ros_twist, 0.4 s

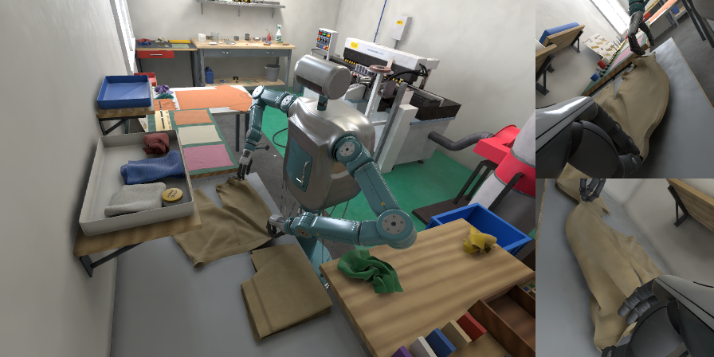R 311 -226 47, 7 7 -100, 72 68 10, 44, tips 15 17 125, 22 76 125, 4 76 125. L 329 205 51, 10 -18 -98, -45 87 -21, 0, tips 16 -32 123, 21 -42 123, 5 -42 123. Base. Camera 678 831 860, -35 -73 -59, -92 38 7

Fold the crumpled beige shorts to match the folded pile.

right_twist: {linear: {x: 0.000, y: 0.000, z: 0.022}, angular: {x: -0.03, y: 0.04, z: 0.00}}
right_gripper: {position: 0.044}
right_thumb: {thumb_x: 0.000, thumb_y: 0.000, thumb_z: 0.000}
right_index: {index_x: 0.000, index_y: 0.000, index_z: 0.000}
right_middle: {middle_x: 0.000, middle_y: 0.000, middle_z: 0.000}
left_twist: {linear: {x: 0.000, y: 0.000, z: 0.000}, angular: {x: 0.00, y: 0.00, z: 0.00}}
left_gripper: {position: 0.000}
left_thumb: {thumb_x: 0.000, thumb_y: 0.000, thumb_z: 0.000}
left_index: {index_x: 0.000, index_y: 0.000, index_z: 0.000}
left_middle: {middle_x: 0.000, middle_y: 0.000, middle_z: 0.000}
cmd_vel: {linear: {x: 0.000, y: 0.000}, angular: {z: 0.000}}
